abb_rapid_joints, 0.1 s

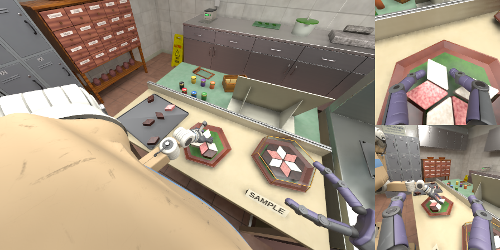R joints 8 38 -4 121 -60 20 138, 326 -110 299, 17 98 -7, 98 -17 -2, 126, tips 0 -74 146, 0 74 147. L joints -13 -2 -3 109 1 -48 86, 428 246 33, 74 -5 -68, -7 -100 0, 50, tips 0 33 146, 0 -33 146. Torso joints 619. Base. Head 44 52. Camera 68 51 632, 44 43 -79, 69 -72 0
T_ROB_R: MoveAbsJ [8.0,38.3,-3.7,121.5,-60.4,20.2,138.2], vmax, fine, tool0;
T_ROB_R: g_MoveTo 126.1;
T_ROB_R: Set_thumb [0.0,-74.4,146.1];
T_ROB_R: Set_index [0.0,73.6,146.7];
T_ROB_L: MoveAbsJ [-12.8,-2.4,-2.6,108.8,0.9,-48.4,86.0], vmax, fine, tool0;
T_ROB_L: g_MoveTo 49.7;
T_ROB_L: Set_thumb [0.0,33.3,146.2];
T_ROB_L: Set_index [0.0,-33.0,146.5];
Set_torso [619.1];
Set_base [0.0,0.0,0.0];
Set_head [43.9,52.1];

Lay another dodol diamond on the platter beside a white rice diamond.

T_ROB_L: MoveAbsJ [-12.8,-2.4,-2.6,111.1,1.0,-50.7,85.8], vmax, fine, tool0;
T_ROB_L: g_MoveTo 49.6;
T_ROB_L: Set_thumb [0.0,33.2,146.2];
Set_base [0.1,-0.1,0.0];
